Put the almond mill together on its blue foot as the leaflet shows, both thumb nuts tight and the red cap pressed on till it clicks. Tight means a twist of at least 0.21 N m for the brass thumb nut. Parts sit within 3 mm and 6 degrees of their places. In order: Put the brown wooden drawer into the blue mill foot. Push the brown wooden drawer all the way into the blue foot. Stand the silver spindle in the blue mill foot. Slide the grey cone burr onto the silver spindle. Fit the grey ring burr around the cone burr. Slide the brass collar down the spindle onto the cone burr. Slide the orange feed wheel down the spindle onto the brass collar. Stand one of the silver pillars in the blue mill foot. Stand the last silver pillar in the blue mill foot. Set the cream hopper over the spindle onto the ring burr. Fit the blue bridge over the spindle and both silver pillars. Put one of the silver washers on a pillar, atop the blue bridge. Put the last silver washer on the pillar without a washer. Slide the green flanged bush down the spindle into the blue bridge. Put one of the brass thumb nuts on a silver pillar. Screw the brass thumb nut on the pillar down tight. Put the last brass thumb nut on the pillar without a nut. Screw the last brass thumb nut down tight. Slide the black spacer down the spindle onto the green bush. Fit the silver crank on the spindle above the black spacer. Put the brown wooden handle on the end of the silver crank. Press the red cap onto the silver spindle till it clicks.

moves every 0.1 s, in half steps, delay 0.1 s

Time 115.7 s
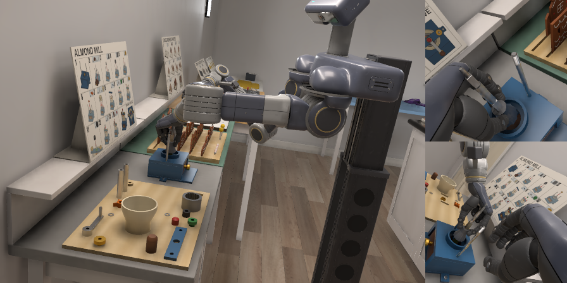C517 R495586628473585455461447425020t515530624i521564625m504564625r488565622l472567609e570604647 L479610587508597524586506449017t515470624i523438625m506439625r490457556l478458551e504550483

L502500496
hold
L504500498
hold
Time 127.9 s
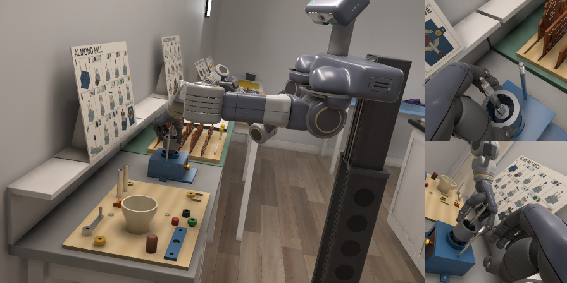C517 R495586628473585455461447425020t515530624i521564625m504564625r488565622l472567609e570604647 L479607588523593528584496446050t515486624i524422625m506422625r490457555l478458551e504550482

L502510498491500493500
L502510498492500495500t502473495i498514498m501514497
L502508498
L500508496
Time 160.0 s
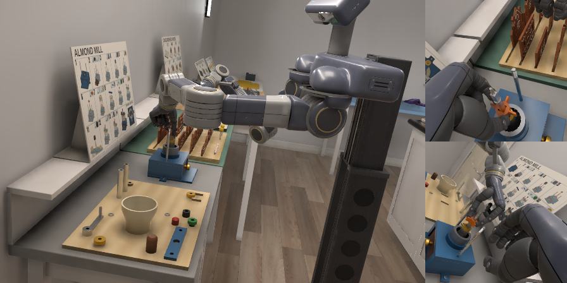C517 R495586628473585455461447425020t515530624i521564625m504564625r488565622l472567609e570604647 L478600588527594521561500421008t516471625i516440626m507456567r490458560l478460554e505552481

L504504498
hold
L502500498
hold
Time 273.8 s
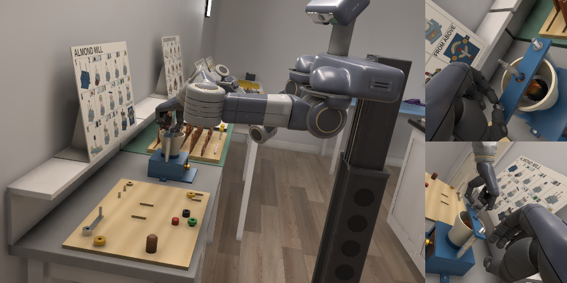C517 R495586628473585455461447425020t515530624i521564625m504564625r488565622l472567609e570604647 L477599574494600498580503440003t517467607i518442609m507456567r490459560l478460554e505550480

hold
hold
hold
Lt500499500i501502499
Lt500501500i500501500
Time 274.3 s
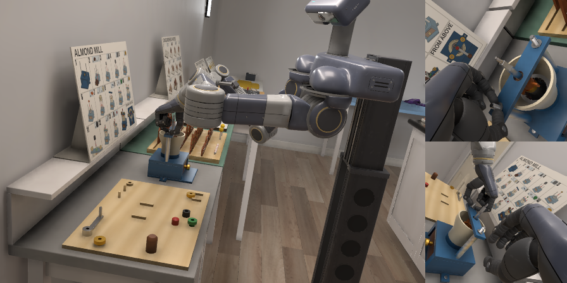C517 R495586628473585455461447425020t515530624i521564625m504564625r488565622l472567609e570604647 L477599574494600498580504440003t517467607i518442609m507456567r490459560l478460554e505551480

Lt500502500i500498500
Lt500503500i499496500
Lt500506502i499492500m500500501r500500501l500500501
Lt500504500i499493499m500500504r500500502l500501502
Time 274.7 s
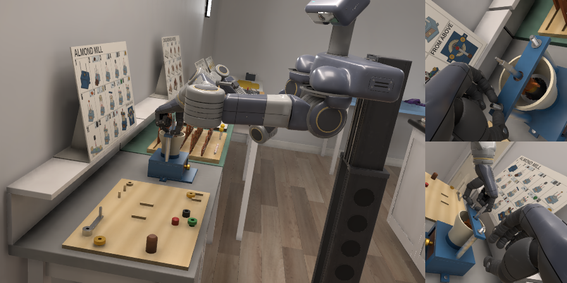C517 R495586628473585455461447425020t515530624i521564625m504564625r488565622l472567609e570604647 L477599574494600498580504440009t517471607i518438609m507456568r490459560l478460555e505551480

Lm500500505l500501504
Lm499500505r500500502l501501503
Lr500500502l501501502
Lr500500502l501500502
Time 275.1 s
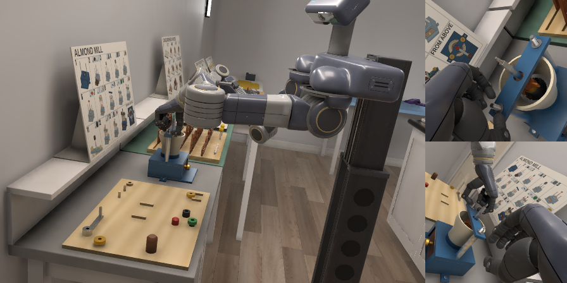C517 R495586628473585455461447425020t515530624i521564625m504564625r488565622l472567609e570604647 L477599574494600498580504440013t517473607i517433608m506456574r490459563l479461558e505551480

Lm500500501r500500502
Ll500500501
Lr500501501
L502492498r500501501
L502478498
L502462498
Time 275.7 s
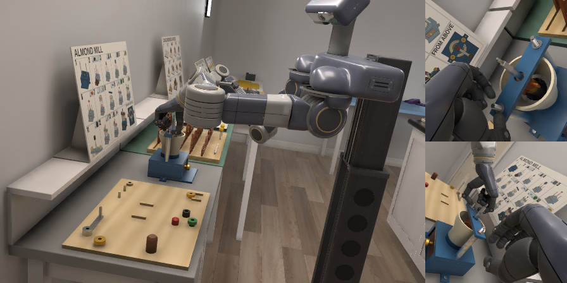C517 R495586628473585455461447425020t515530624i521564625m504564625r488565622l472567609e570604647 L477597574494600498580504440013t517473607i517433608m506456574r490460566l479461560e505550480

L504450498
L504450498e500474504
L502456498e500476504
L502470498e500486504
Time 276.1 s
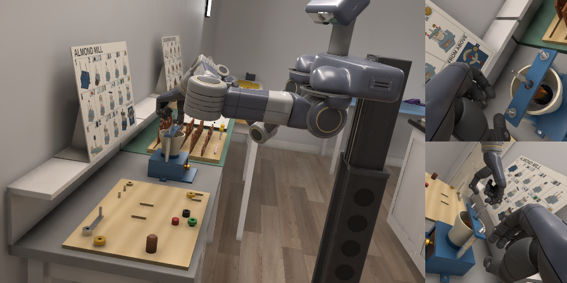C517 R495586628473585455461447425020t515530624i521564625m504564625r488565622l472567609e570604647 L477587574494600498580504440013t517473607i517433608m506456574r490460566l479461560e505545480

L502488498e500494502
hold
hold
hold
Lt500500501i500499502m500500501
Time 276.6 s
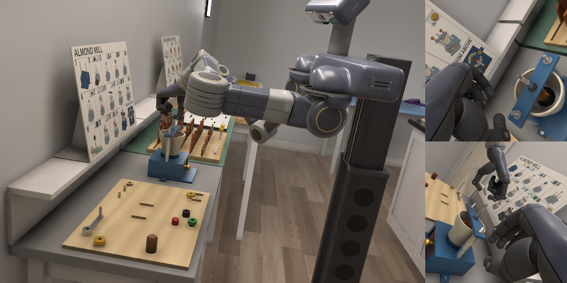C517 R495586628473585455461447425020t515530624i521564625m504564625r488565622l472567609e570604647 L477586574494600498580504440014t517473607i517433608m506456574r490460566l479461560e505544480

Lt501506509i499491511m500499509
Lt500520517i501478517m499486535
Lt499531515i505468513m499463547
Lt500529507i504475505m501443537
Lt498520500i505486499m501458516
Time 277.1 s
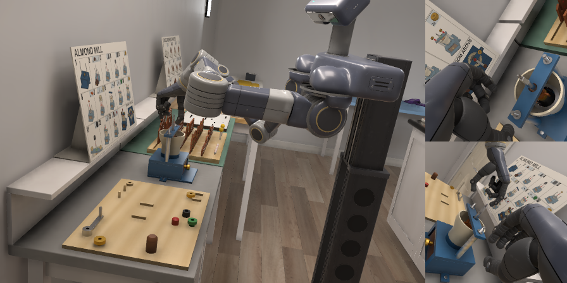C517 R495586628473585455461447425020t515530624i521564625m504564625r488565622l472567609e570604647 L477586574494600498580504440066t517498625i520403626m505433619r490460566l479461560e505544480

Lt498509498i503495499m501475501
Lm500489499
hold
hold
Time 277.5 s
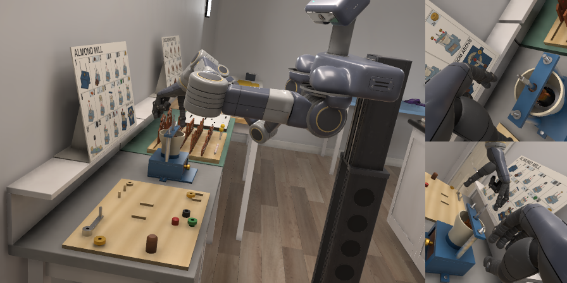C517 R495586628473585455461447425020t515530624i521564625m504564625r488565622l472567609e570604647 L477586574494600498580504440096t515512623i523395625m506396625r490460566l479461560e505544480

hold
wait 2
L512496469500502498500t500492502i500503501m500503500
L524496438t500483502i500512501m500512500
L532508415502502498500t500484501e524512420
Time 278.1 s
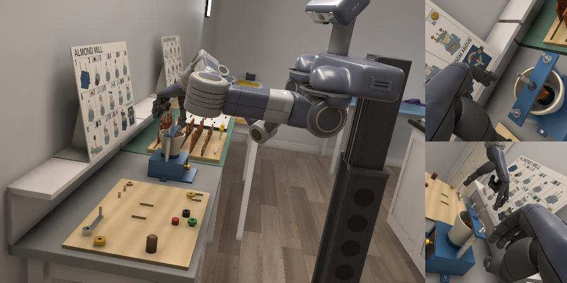C517 R495586628473585455461447425020t515530624i521564625m504564625r488565622l472567609e570604647 L478585570495600498580503440096t515508624i523397625m506396625r490460566l479461560e506545474

L535522407t500489500i501511500m500512500e534518409
L535536407500502498500t500490500i501510500m500512500e541528407
L534544409500504498500t500487500i500511500m500512500e550532410
L532546411500504498500t500487500i500510500m500512500e560532413
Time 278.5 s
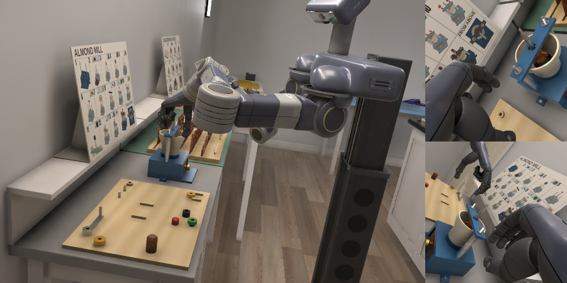C517 R495586627473585455461447425020t515530624i521564625m504564625r488565622l472567609e570604647 L486591550496600499579503438062t515490625i524413626m506413625r490460566l479461560e516550453

L534546411500502498500i500511500m500512500e568538417
L534546411502502498500t500498500i500505500m500505500e580538420
L534548411500502496500t500498500i500506500m500505500e589534423
L534546411500504496500t500498499i500503499m500502499l500500499e598530435
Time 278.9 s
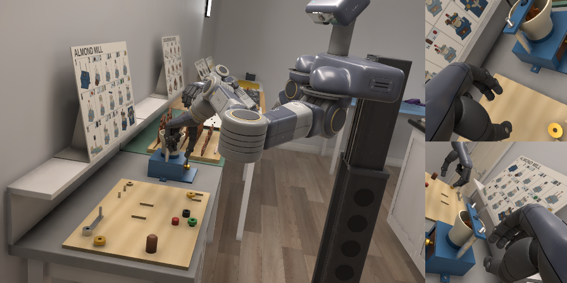C517 R495586627473585455461447425020t515530624i521564625m504564625r488565622l472567609e570604647 L492602531497600500578502437041t515480625i524424626m506425625r490460566l479461560e533558435

L534548413t500499500i500503500m500502500l501500500e608526438
L534548413500502498500i500501500e615520448
L534546411500502498500e619514459
L532544411500502498500e618504469
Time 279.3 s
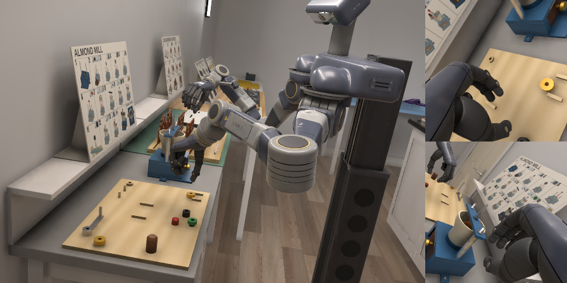C517 R495586627473585455461447425020t515530624i521564625m504564625r488565622l472567609e570604647 L498611514498600500576501435038t515479625i524427626m506427625r490460566l479461560e552562425

L532544415500502498500e611496480
L527536430500502498500
L520524446
L510512471
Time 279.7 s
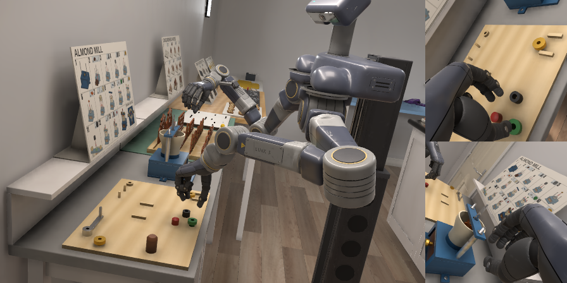C517 R495586627473585455461447425020t515530624i521564625m504564625r488565622l472567609e570604647 L505621494500600500575501434038t515479625i524427626m506427625r490460566l479461560e579562420

hold
hold
hold
hold
